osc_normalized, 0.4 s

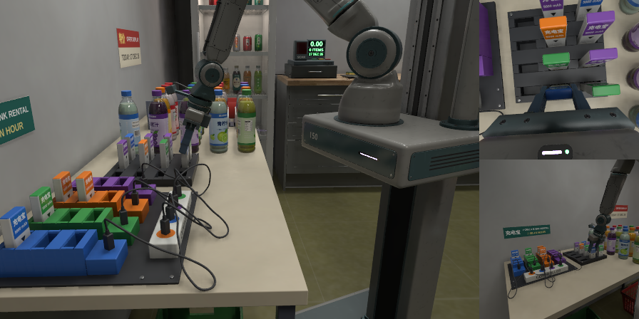R 451 -307 77, 32 -13 -94, -37 -93 0, 45. Base. Camera 706 685 357, -38 -87 -30, -92 40 0

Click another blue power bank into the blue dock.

[0.056, 0.016, 0.468, 0.000, 0.000, 0.000, 0.36, 0.000, 0.000, 0.000]
